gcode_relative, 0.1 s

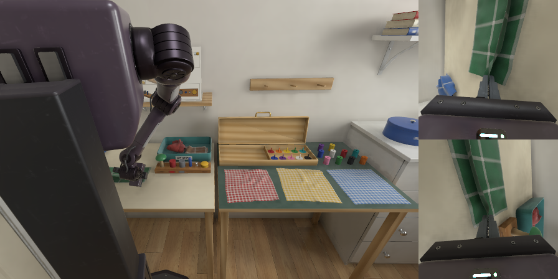R 439 -23 822, 71 -10 -70, 65 -28 70, 2. L 508 224 822, 65 -29 -70, -71 10 -70, 2. Base. Camera -431 -201 1482, 86 -19 -48, -22 -97 -2

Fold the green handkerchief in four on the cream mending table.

T1 G91 G1 X0.8 Y-0.8 Z-0.4 A0.0 B0.0 C0.0 S0.0
T2 G91 G1 X0.0 Y0.0 Z0.0 A0.0 B0.0 C0.0 S0.3
